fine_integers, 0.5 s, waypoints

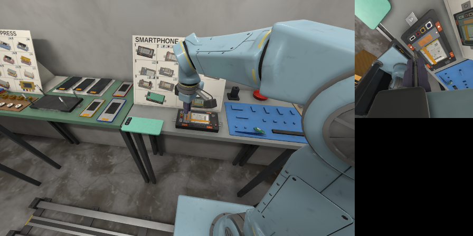R 381 212 99, 1 0 -100, 90 -44 1, 7. Base. Head 8 46. Camera 19 196 427, 69 10 -72, 14 -99 0
38071,21203,9895,26615,16646,117,696,0,0,0,1406,8022

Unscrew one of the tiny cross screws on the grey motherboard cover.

38197,20833,9399,15638,27315,-54,2,0,-15,0,1402,8025
